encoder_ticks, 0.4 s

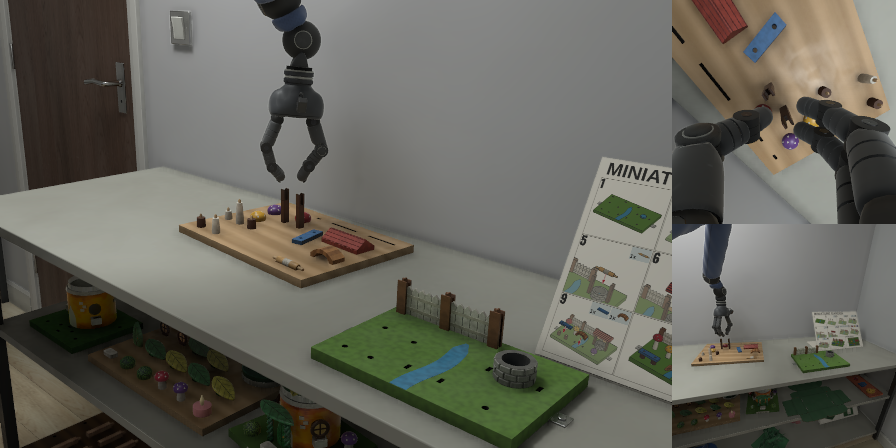R joints -31 135 -1 102 -48 33 0, 646 -636 134, -11 2 -99, -58 81 8, 24, tips 0 -24 177, 15 23 179, -15 22 178. Torso joints 609. Base. Camera -588 -1389 475, 85 44 -30, 47 -88 2
1698,3586,2040,3213,1503,2427,2048,24,0,-24,177,15,23,179,-15,22,178,609,0,0,2048

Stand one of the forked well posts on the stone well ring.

1656,3590,2090,3206,1498,2422,2005,24,0,-24,177,15,23,179,-15,22,179,609,0,0,2048
